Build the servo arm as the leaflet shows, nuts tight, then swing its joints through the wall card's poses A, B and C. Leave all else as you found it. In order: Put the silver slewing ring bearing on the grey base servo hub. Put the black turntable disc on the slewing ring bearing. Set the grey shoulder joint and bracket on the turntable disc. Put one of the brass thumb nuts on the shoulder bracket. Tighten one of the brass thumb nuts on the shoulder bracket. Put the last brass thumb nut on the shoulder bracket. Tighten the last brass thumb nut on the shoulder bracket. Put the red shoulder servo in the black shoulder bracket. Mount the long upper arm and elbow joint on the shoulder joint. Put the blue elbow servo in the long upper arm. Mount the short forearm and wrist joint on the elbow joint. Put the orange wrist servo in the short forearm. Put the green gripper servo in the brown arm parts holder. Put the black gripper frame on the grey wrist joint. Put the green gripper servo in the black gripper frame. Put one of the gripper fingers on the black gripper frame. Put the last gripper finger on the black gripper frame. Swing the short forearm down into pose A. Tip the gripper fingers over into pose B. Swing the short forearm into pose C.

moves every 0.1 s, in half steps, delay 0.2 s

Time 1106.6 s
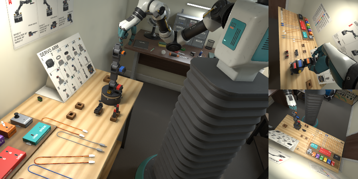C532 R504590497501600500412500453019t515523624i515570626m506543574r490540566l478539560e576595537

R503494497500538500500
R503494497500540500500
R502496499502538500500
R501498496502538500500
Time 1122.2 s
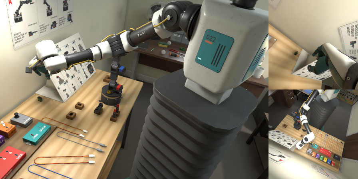C532 R406639468519592534410503543024t515519624i515574625m506544574r490540566l478539559e495587467

R480510507
R495502503
hold
R504498499500500500500
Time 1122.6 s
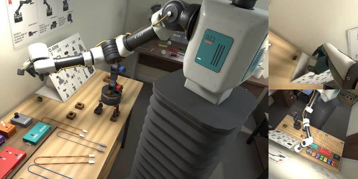C532 R399644470519592535410502544024t515519624i515574625m506544574r490540566l478539559e492588460

hold
hold
R502500499
R502510499e499514498
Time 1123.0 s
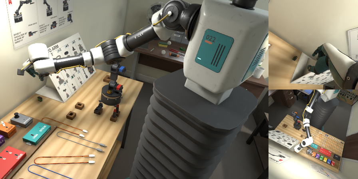C532 R400644470519592535410502544024t515519624i515574625m506544574r490540566l478539559e492588460

R502526499e498530500
R504546499e497546497
R502554500e498550493
R502548500e497546495
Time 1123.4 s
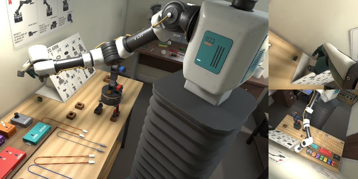C532 R400648470519592535410502544024t515519624i515574625m506544574r490540566l478539559e492594459

R502540499e496544499
R502536499e496542501
R502536499e496542501
R502538499e496542501
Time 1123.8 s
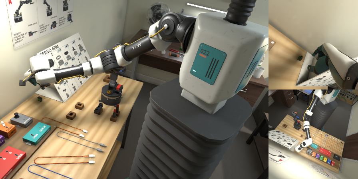C532 R400659470519592535410502544024t515519624i515574625m506544574r490540566l478539559e492603459

R502534500e495542503
R502530500e496540507
R502514500e496528509
Re497512505
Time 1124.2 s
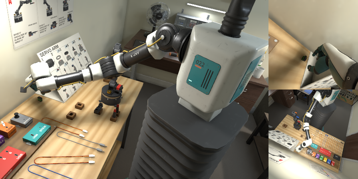C532 R400667470519592535410502544024t515519624i515574625m506544574r490540566l478539559e492612461

R500492498
R502496499
hold
hold
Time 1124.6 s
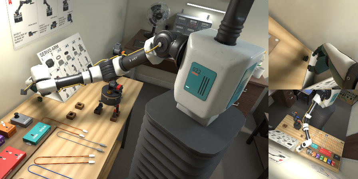C532 R399668470519592535410502544024t515519624i515574625m506544574r490540566l478539559e492613462

R498506510500498500500
R491516519
R491526520500498500500
R494532515500498500500
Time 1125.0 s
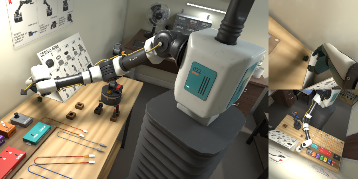C532 R399670471519592535410502543024t515519624i515574625m506544574r490540566l478539559e491613461

R500534508
R501534502
R502534499
R502530499
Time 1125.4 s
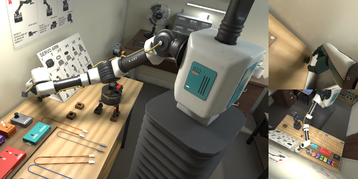C532 R398677474519592535409503542024t515519624i515574625m506544574r490540566l478539559e490615456

R504518499
hold
hold
Rt500506500i500496500
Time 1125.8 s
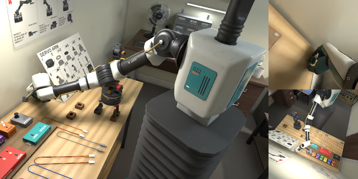C532 R397682474518592535409502542024t515519624i515574625m506544574r490540566l478539559e490615452

hold
Ri500495500
Rt500504500i500495500
Rt500504500i500495500
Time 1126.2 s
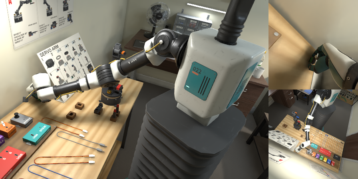C532 R397682474518592535409502542018t515525624i515571625m506544574r490540566l478539559e490615453

Rt500504500i500495500
Rt499504500i500495500
Rt500504500i501494500
Rt500500499i500498500
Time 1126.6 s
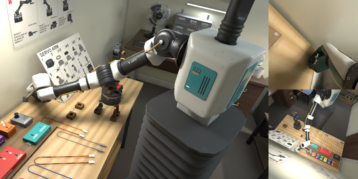C532 R397682474518592535409502542011t515529624i515567626m506544574r490540566l478539559e490615453

Rt501505498i501493498m500500499
Rt501510497i502489496m500500497r500500497l501500498
Rt501513497i502487496
Rt501508498i501493498m500500497r500500497l501500497
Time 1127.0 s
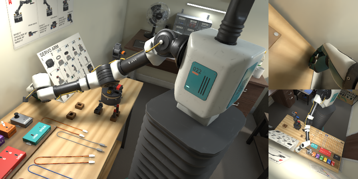C532 R397682474518592535409502542009t515530624i515564625m506544573r490540565l479539559e490615453

Rt500505499i500496499m500500497r500500497
Rm500500497r500500497l500500498
Rt501505499m500500497l500500498
R504496501m500500497r500501498
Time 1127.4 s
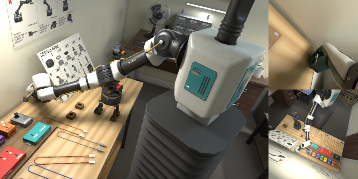C532 R398682474518592535409502542009t515530624i515564625m507544569r491540561l479540555e490616453

hold
Rl500501499
Rr499501499
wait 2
R504486501
R504476499
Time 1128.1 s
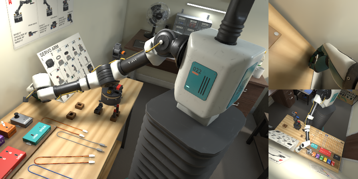C532 R398682474518592535409502542009t515530624i515564625m507544566r490541559l478541554e490616453

R505466495
R508460492
R510456486
R510454482
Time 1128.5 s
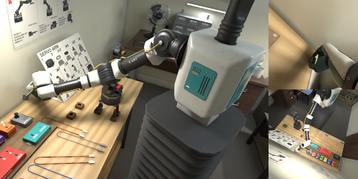C532 R398676473518592535409502542009t516530624i515565625m507544566r490541559l478541554e491615457

R511458480
R508466483
R504478491
hold
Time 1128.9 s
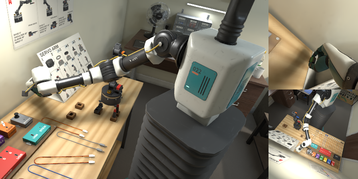C532 R400669470518592535409502542009t516530624i515565625m507544566r490541559l478541554e492613462

hold
hold
R503480497
R504464491500498500500
R505456479500494500500
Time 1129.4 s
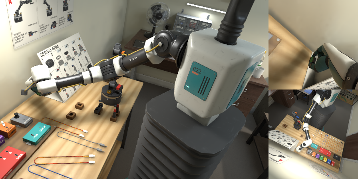C532 R400669470518592535409502542009t516530624i515565625m507544566r490541559l478541554e492613463

R508460465500492500500
R510462441500490500500
R512466423502488500500
R518470408502486500500
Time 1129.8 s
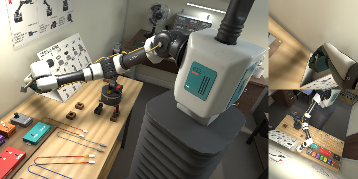C532 R400661465517592536408502538009t516530624i515565625m507544566r490541559l478541554e492612465

R523472403502486500500
R530476400500486500500
R536482402500484500500r500501500
R533486405500484500500
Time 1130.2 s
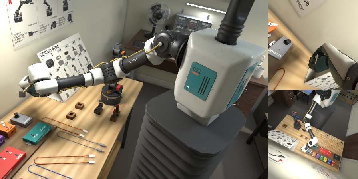C532 R403656446513592538404501529009t516530624i515565625m507544566r490541559l478541554e494618456

R525488413502486500500
R514488433502490500500t500505499
R511490453500494500500
R506492477
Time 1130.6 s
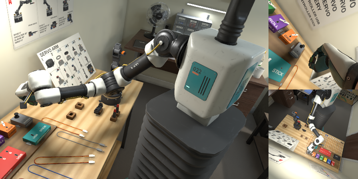C532 R408653428509591540402501519009t516530624i515565625m507544566r490542559l478541554e496624443

R504494493
hold
hold
hold
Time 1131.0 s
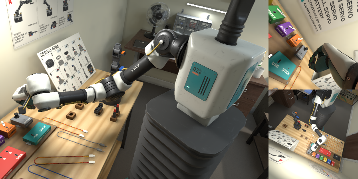C532 R409653424508591540402501518009t515530624i515565625m507544566r490542559l478541554e497625441

hold
B501503495
B501508487
B502514478
B504519468
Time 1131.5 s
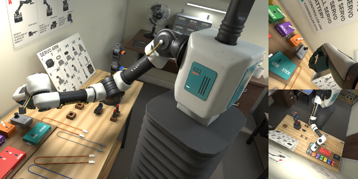C532 R409653425509591539402501519009t515530624i515565625m507544566r490542559l478541554e498625441

B506525459
B507530451
B508535443
B509539436
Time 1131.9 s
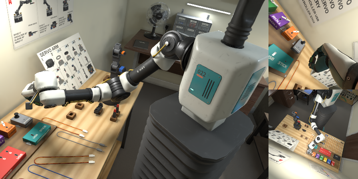C532 R418653434512592538404501528009t515530624i515565625m507544566r490542559l478541554e509625441

B510542431
B511545426
B511547422
B512549418
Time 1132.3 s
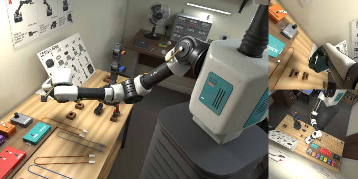C532 R438652451520592535413501549009t515530624i515565625m507544566r490542559l478541554e527625439

B513550417
B513551416
B513550416
B513550417
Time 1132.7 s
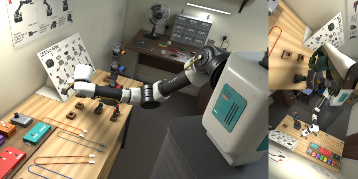C532 R462652464527592530425501566009t515530624i515565625m507544566r490542559l478541554e548625432

B512548420
B511546424
B510543428
B509539435
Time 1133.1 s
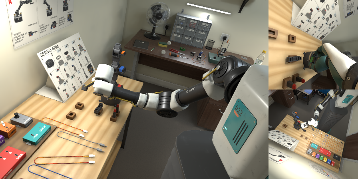C532 R493652472534592521445501584009t515530624i515565625m507544566r490542559l478541554e566625421

B508535442
B507531449
B506527456
B505521466
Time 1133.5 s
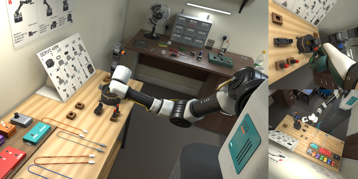C532 R513653473537592516459501591009t515530624i515565625m507544566r490542559l478541554e577625409

B503516474
B502509484
hold
hold
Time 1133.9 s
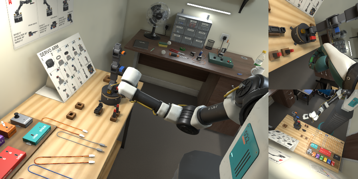C532 R524653472539591512468501595009t515530624i515565625m507544566r490542559l478541554e582625403

hold
hold
hold
hold
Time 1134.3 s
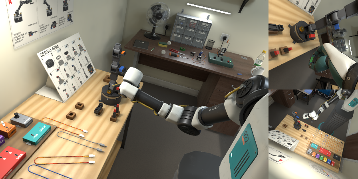C532 R525653472539591512468501595009t515530624i515565625m507544566r490542559l478541554e582625403

hold
hold
hold
R500496498
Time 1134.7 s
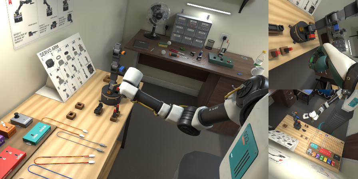C532 R524653472539591512468501595009t515530624i515565625m507544566r490542559l478541554e582625403

hold
R492500490500498500500
R479508476500496500500
R458514459502492500500
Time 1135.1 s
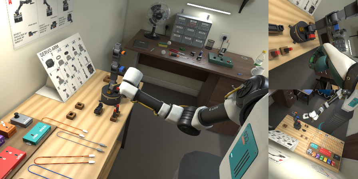C532 R524653471539591512468501595009t515530624i515565625m507544566r490542559l478541554e581625403

R437516444502488499500
R423518434502486499500
R415524433502484499500
R417538433502484500500
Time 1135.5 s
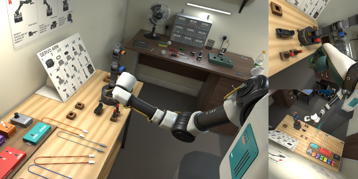C532 R512657462538591516461500592009t515530624i515565625m507544566r490542559l478541554e572628393

R425550435502484500500
R440562440500486500500t502506499
R457566449502486500500
R474562463502490500500t501506499
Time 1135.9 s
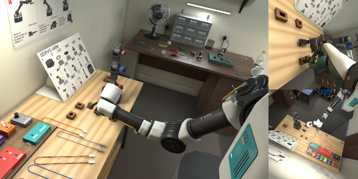C532 R497667450537591520451500587009t515530624i515565625m507544566r490542559l478541554e561629381

R487552478500494500500t500507498i501493499m500500499r500500499l500500499
R496534493500496500500t500505499i501495499
hold
Rt500504499
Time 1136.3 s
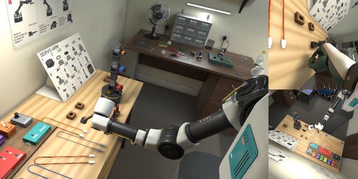C532 R492678445536590523447500585009t516531624i515565625m507544565r490542558l478541553e559630376

Rm500500501
Rl501500501
R503496497
R498500491
R494502484
R491504479502500499500
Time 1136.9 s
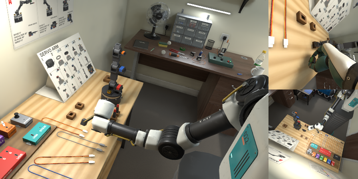C532 R492679445536590523446500584009t516530624i515565625m507544566r490542558l479541553e559630376

R493504480
R493504480
R494502482502498500500
hold
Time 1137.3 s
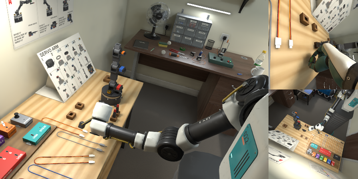C532 R491680442537590524447499584009t516530624i515565625m507544566r490542558l479541553e558630373

hold
R500496498
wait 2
R500498498
R500502498
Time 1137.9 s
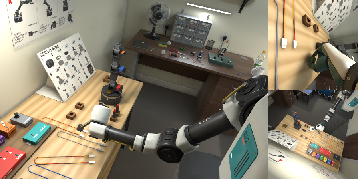C532 R490681440536590525446499584009t516530624i515565625m507544566r490542558l479541553e558630372

R500504498
R501506496
R501504496
R502496499t500506499
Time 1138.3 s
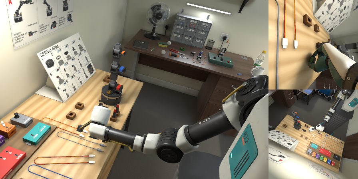C532 R490682440536590525446499584009t516530624i515565625m507544566r490542558l479541553e557630372

Ri500494499m500500499l500500499
hold
Rt501506498m500501499
Rr500501499
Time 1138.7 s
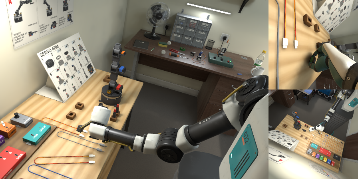C532 R490682440536590525446499584009t515530624i515565626m507544565r490542558l478541553e557630372

hold
Rt501505499
Rt500502500i500498500
Rt500499500i500501500r500499501
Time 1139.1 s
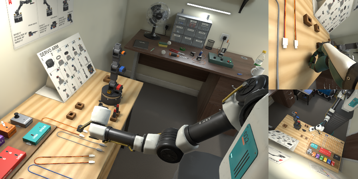C532 R490682440536590525446499584010t516530624i515565626m507545565r490543557l478541552e557630372

Rt500497500i500503500
Rt500495500i500505500
Rt500490500i500509499m500500502r500500502l500500502
Rt500492500i500507499m500501504r500499504l500500503
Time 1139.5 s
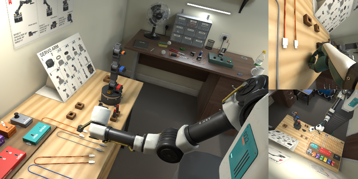C532 R490682440536590525446499584016t515526624i515570626m507545565r490542558l478541553e557630372

Ri500503500m500499507r500499504l500499503
Rm499499507r500499505l500500502
Rl500500502
hold
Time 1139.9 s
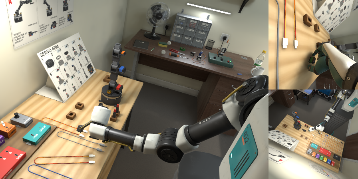C532 R490682440536590525446499584024t515520624i515575626m506544573r490540564l478540556e557630372

Rm500500501r500500502l500500502
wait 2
R501484496l501499502
R501470496
R500458498l501499501
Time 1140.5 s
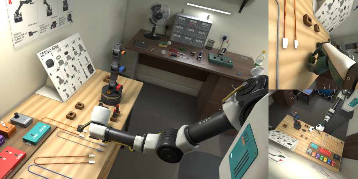C532 R490681440536590525446499584025t515519624i515575626m506543574r490540566l478540559e557630372

R502456499
R502458499
R502468499
R500480498
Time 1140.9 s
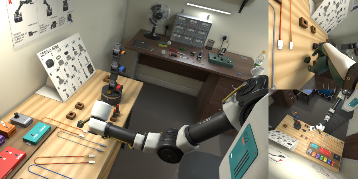C532 R490674440536590525446499584025t515519624i515575626m506543574r490540566l479539560e558630372

hold
hold
hold
R500476498
R500456498500502500500
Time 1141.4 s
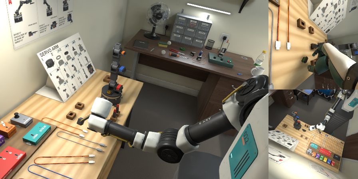C532 R490672440536590525446499584025t515519624i515575626m506543574r490540566l479539560e558630372

R500446502499506506500
R501452506497512512500
R498464516497520520500
R494474525496526524500t500494501i500505500
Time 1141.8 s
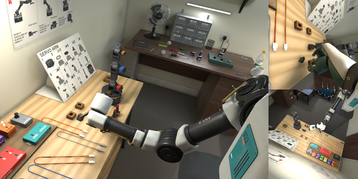C532 R490663440534591523449497586025t515519624i515575626m506543574r490540566l479539560e557629374

R492480533495528528500
R490482535494526527500t500495500i500505500
R492484535495526528500t500491500i500509500
R492486533495528528500t500496500i500504500
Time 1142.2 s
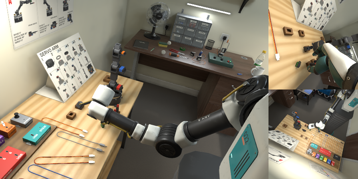C532 R488660446520597515467493594032t515514625i515579626m506544574r490540566l479539560e556627379

R494486534495528530500t500487500i500512500
R492484533495526530500t500494500i500506500
R494486534495526528500t500488499i500512499
R494488534495528528500
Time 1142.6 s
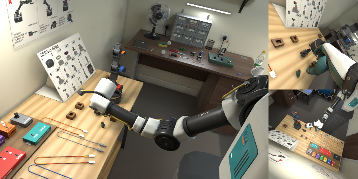C532 R486658453505599510484491598047t515505625i515589626m506544574r490540566l479539560e556625385

R492490533495528528500
R492492533495526528500
R492498533495526528500
R493506531495526528500
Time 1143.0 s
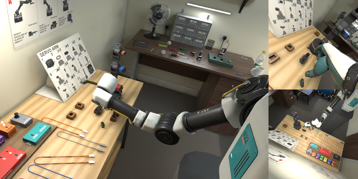C532 R483656461485599507507494600060t515496624i515598625m506544574r490540566l479539560e556623389

R494516523496524526500
R497526514497520522500
R501536504
R502536500499504504500
